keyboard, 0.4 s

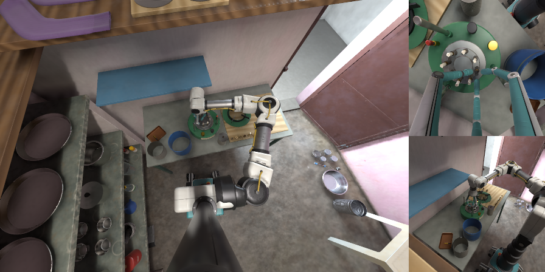R -42 920 482, 0 100 0, -92 0 -39, 23, tips 0 -18 199, 16 9 199, -15 9 199. Base. Camera 1077, 0 93 36, 100 0 0

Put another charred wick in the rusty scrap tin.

> f13 x9 thumb 0 6 0 index -4 -3 0 middle 4 -2 0
